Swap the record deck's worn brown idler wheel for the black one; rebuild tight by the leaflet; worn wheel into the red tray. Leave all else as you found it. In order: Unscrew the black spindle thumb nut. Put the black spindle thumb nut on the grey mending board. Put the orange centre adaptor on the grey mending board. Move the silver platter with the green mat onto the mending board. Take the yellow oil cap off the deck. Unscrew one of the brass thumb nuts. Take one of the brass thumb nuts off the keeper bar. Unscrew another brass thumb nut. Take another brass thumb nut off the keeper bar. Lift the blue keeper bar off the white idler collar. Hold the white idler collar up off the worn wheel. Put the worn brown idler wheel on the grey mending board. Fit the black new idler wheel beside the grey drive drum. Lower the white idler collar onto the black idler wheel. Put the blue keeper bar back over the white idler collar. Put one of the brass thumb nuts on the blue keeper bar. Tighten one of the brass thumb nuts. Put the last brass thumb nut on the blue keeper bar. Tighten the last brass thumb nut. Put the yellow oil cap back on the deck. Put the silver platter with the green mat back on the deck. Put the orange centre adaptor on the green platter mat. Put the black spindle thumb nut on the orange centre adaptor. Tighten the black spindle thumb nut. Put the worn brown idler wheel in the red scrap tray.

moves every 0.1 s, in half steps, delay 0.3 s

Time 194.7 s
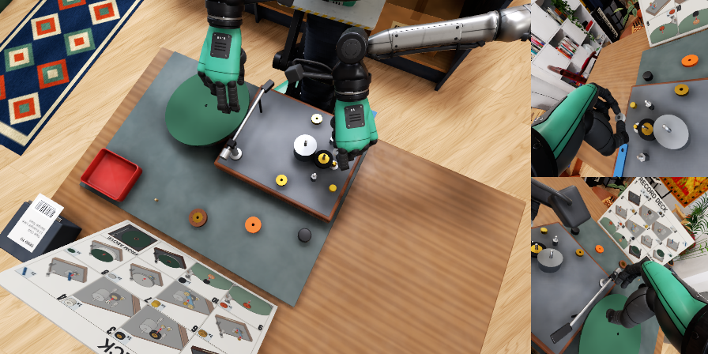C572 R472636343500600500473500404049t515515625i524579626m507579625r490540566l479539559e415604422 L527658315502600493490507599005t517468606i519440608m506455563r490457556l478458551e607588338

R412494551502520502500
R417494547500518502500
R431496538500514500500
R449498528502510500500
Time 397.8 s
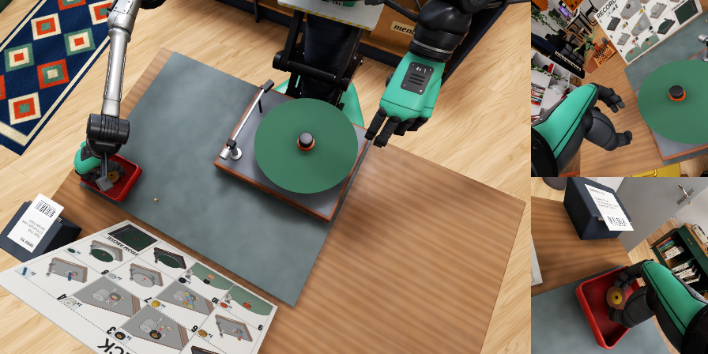C572 R390678311499600500401499489038t515518624i524571625m506571625r490542556l478542551e430616398 L545630318500600500542500591044t515483624i524424626m506424626r491460566l479461559e639593359

Rt501510498i500495499m500495498
Rt501503500i499499500m500498500
Rt500499500i499501500m500501500
Rt500498500i500502500m500501500
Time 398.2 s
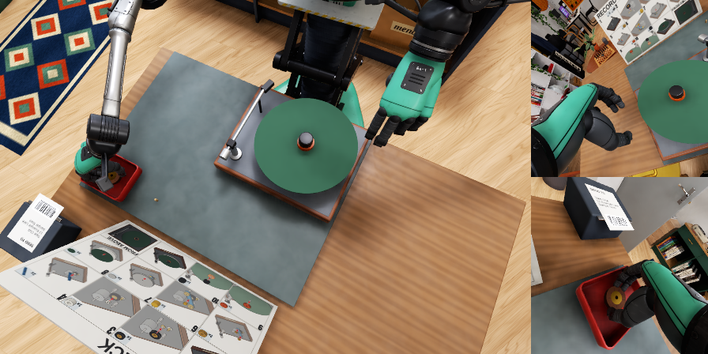C572 R391678312500600500401500489037t515519624i524570625m506571625r490543556l478542551e430616398 L545630318500600500542500591044t515483624i524424626m506424626r491460566l479461559e639593359

Rt500498500i500502500m500502500
Rt500497500i500503500m500503500
Rt500495500i500505500m500505500
Ri500505500
Rt500495500i500504500
hold
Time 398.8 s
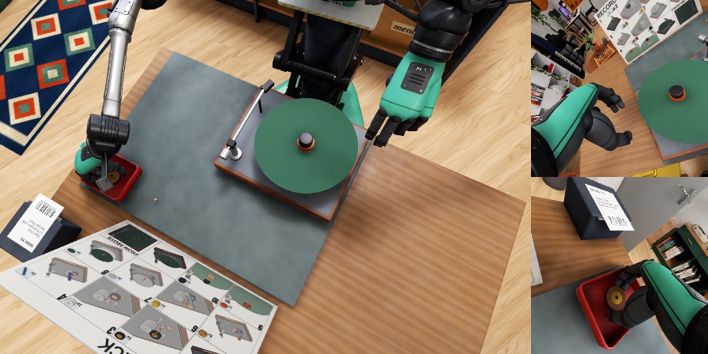C572 R390678311500600500401499489043t515516624i524574625m506574625r490543556l478542551e430616398 L545630318500600500542500591044t515483624i524424626m506424626r491460566l479461559e639593359

R500500502t501497500
R500488502
R500472500t501499500
R500460500t500503500r500497510l501497509
R500458500t500511499i500496499m500497499r500498509l501497508
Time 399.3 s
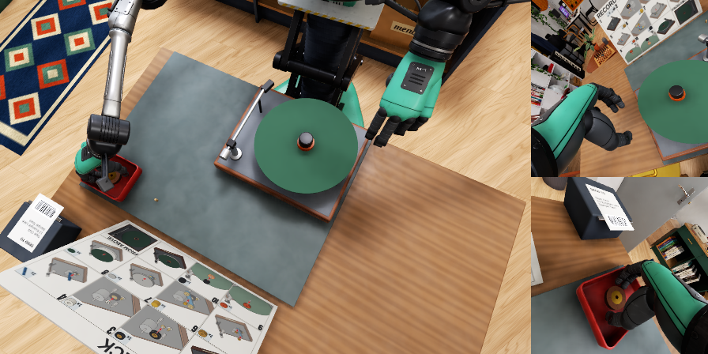C572 R391678312499600500401499489052t515511624i524578625m506577625r490543556l478542551e430616398 L545630318500600500542500591044t515483624i524424626m506424626r491460566l479461559e639593359

R500456500t499503500i500501500m500501500r500499508l500498507
R500448500t499501500i500501500r500500502l500500502
R502434502r500500501
R508420508500496500500
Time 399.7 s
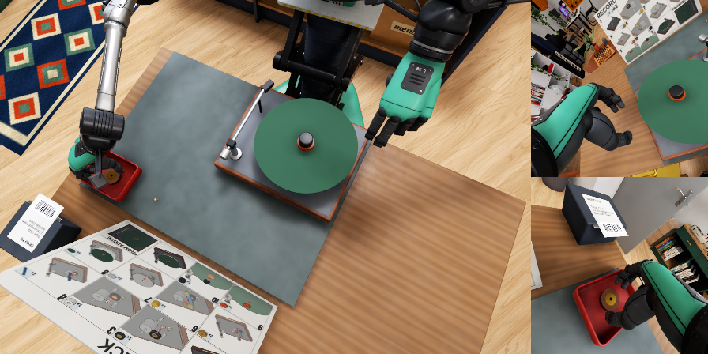C572 R391670312499600500401499489045t516517624i524576625m506576625r490540564l479539558e429612399 L545630318500600500542500591044t515483624i524424626m506424626r491460566l479461559e639593359

R525418519500484500500
R539424531500474500500
R549440540502468498500
R551456544502466498500
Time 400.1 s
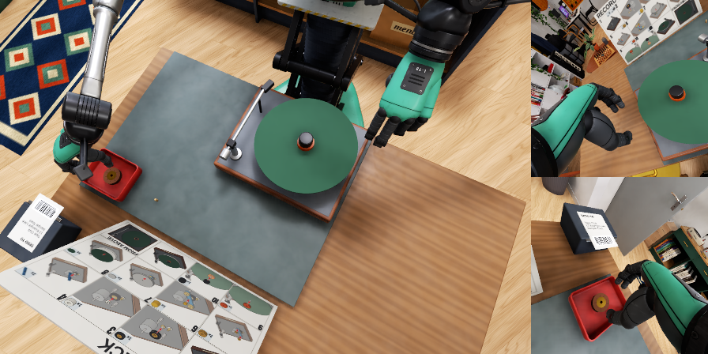C572 R392656312499600500401499487048t515515624i524578625m506578625r490540566l479539559e426605403 L545630318500600500542500591044t515483624i524424626m506424626r491460566l479461559e639593359

R553466542502466498500
R551468538500466500500
R543474533500472500500
R531480525502480498500
